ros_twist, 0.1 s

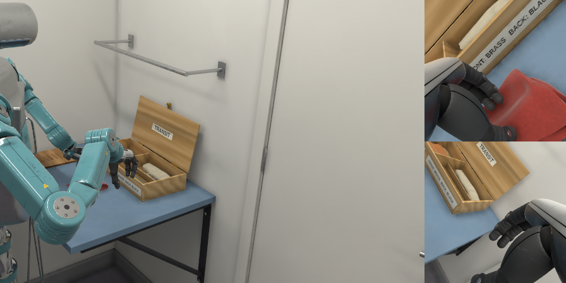R 403 -86 1037, 12 13 -98, 66 73 18, 52, tips 15 13 124, 21 80 125, 4 80 125. L 329 339 836, 1 0 -100, -95 -31 -1, 35, tips 15 -21 125, 21 -71 125, 4 -72 125. Base. Camera 191 -1362 1675, 34 87 -36, 94 -33 9

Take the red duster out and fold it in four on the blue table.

right_twist: {linear: {x: 0.000, y: 0.000, z: 0.000}, angular: {x: 0.00, y: 0.00, z: 0.00}}
right_gripper: {position: 0.052}
right_thumb: {thumb_x: 0.000, thumb_y: 0.000, thumb_z: 0.000}
right_index: {index_x: 0.000, index_y: 0.000, index_z: 0.000}
right_middle: {middle_x: 0.000, middle_y: 0.000, middle_z: 0.000}
left_twist: {linear: {x: 0.001, y: 0.000, z: -0.026}, angular: {x: 0.00, y: 0.00, z: 0.00}}
left_gripper: {position: 0.035}
left_thumb: {thumb_x: 0.000, thumb_y: 0.000, thumb_z: 0.000}
left_index: {index_x: 0.000, index_y: 0.000, index_z: 0.000}
left_middle: {middle_x: 0.000, middle_y: 0.000, middle_z: 0.000}
cmd_vel: {linear: {x: 0.000, y: 0.000}, angular: {z: 0.00}}
